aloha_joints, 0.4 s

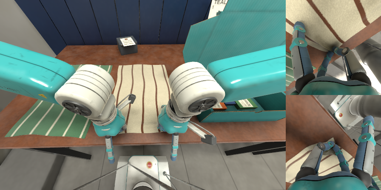R joints 50 27 -90 109 48 -79 5, 263 -86 14, 0 0 -100, -4 100 0, 0, tips 0 -6 124, 86 0 117, 0 7 124, -86 0 116. L joints 53 28 -94 110 -131 76 12, 255 93 13, -1 1 -100, 4 -100 -1, 0, tips 0 5 123, 84 0 118, 0 -7 123, -85 0 118. Torso joints 565. Base. Head 0 52. Camera 151 0 352, 61 0 -79, 0 -100 0
[0.919, 0.490, -1.641, 1.925, -2.287, 1.329, 0.214, 0.00, 0.000, 0.005, 0.123, 0.084, 0.000, 0.118, 0.000, -0.007, 0.123, -0.085, 0.000, 0.118, 0.868, 0.477, -1.571, 1.901, 0.831, -1.372, 0.080, 0.00, 0.000, -0.006, 0.124, 0.086, 0.000, 0.117, 0.000, 0.007, 0.124, -0.086, 0.000, 0.116, 0.565, 0.000, 0.000, 0.000, 0.001, 0.908]

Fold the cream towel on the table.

[0.931, 0.501, -1.632, 1.952, -2.273, 1.344, 0.221, 0.00, 0.000, -0.011, 0.113, 0.077, 0.000, 0.121, 0.000, 0.017, 0.107, -0.080, 0.000, 0.120, 0.881, 0.488, -1.560, 1.932, 0.845, -1.392, 0.089, 0.00, 0.000, 0.013, 0.112, 0.083, 0.000, 0.119, 0.000, -0.018, 0.106, -0.078, 0.000, 0.120, 0.565, 0.000, 0.000, 0.000, 0.001, 0.908]
